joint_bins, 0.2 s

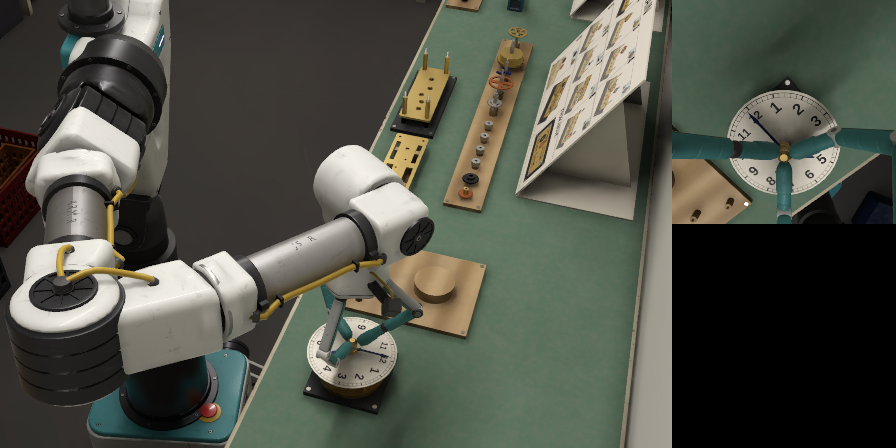R joints -36 105 40 123 -82 83 37, 378 -312 47, 0 0 -100, -100 -9 0, 12, tips 0 -12 166, 10 7 167, -11 6 167. Torso joints 299. Camera 407 -1067 983, -5 73 -68, 100 7 0

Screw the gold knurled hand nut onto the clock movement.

124 127 133 128 127 130 48 16 128 128 128 128 128 128 128 128 128 128
